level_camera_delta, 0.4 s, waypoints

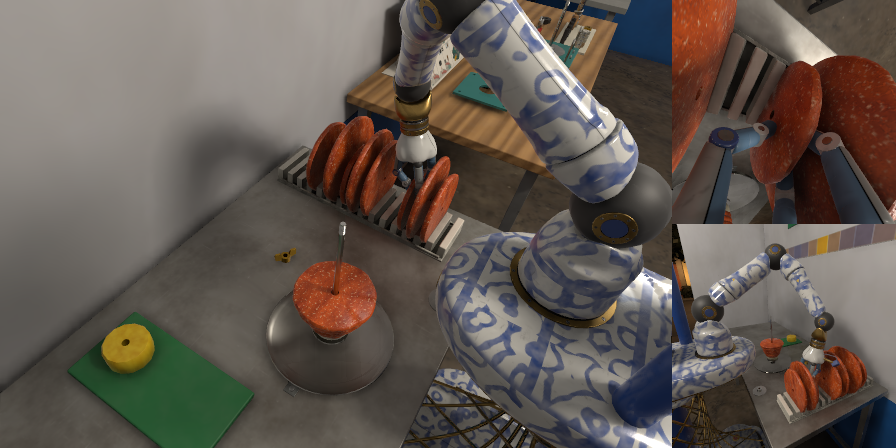R 236 644 763, 23 96 -15, 81 -28 -52, 5, tips 0 -18 146, 6 4 146, -5 4 146. Base. Camera 767, 5 71 70, 100 -7 0

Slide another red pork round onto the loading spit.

R500465500500500500517t500524486i473484476m528483475 B500500500
